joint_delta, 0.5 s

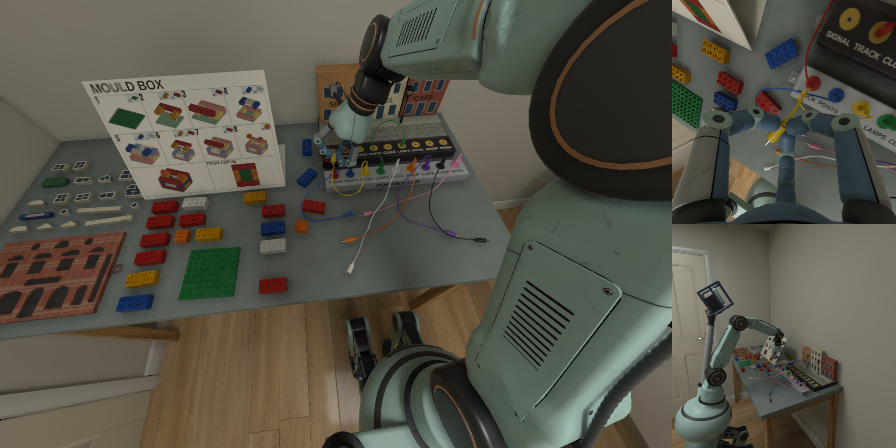R joints -9 10 95 21 58 94, 478 155 143, 7 35 -93, -10 -93 -36, 5, tips 0 -13 131, 6 7 130, -6 8 130. Torso joints 139. Base. Camera 51 202 552, 49 -6 -87, -12 -99 0

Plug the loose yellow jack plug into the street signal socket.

R541559441671509053495t500513492i488490490m511489489 B500500500
